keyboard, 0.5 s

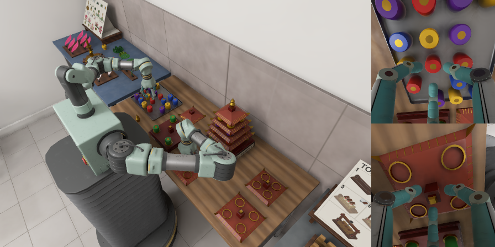R -49 1062 728, 0 100 0, -99 0 12, 46, tips 0 -31 147, 27 15 147, -27 15 147. L -292 1046 1234, 0 100 1, 48 0 87, 41, tips 0 28 146, 25 -14 147, -25 -14 146. Base. Camera 1118, -4 73 68, 100 6 0

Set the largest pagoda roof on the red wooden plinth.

R> f11 x33 thumb 0 13 -1 index -12 -7 -1 middle 13 -7 -1 L> x1
